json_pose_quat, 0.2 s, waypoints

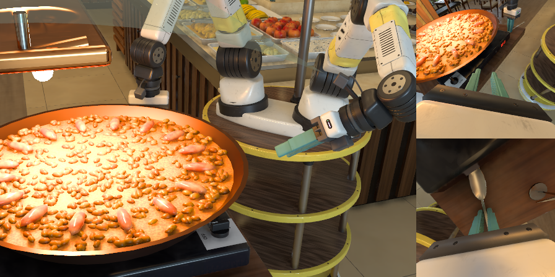R 445 -282 13, 0 0 -100, 46 -89 0, 11. L 661 190 193, 4 -79 -62, -90 24 -36, 30. Camera 1616 442 699, -81 -37 -45, -43 90 3
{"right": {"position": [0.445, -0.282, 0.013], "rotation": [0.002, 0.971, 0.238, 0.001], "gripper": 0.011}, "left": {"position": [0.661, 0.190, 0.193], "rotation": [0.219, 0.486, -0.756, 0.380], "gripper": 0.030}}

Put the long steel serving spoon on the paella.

{"right": {"position": [0.408, -0.283, 0.022], "rotation": [-0.001, 0.971, 0.241, 0.002], "gripper": 0.000}, "left": {"position": [0.683, 0.179, 0.175], "rotation": [0.239, 0.529, -0.704, 0.410]}}
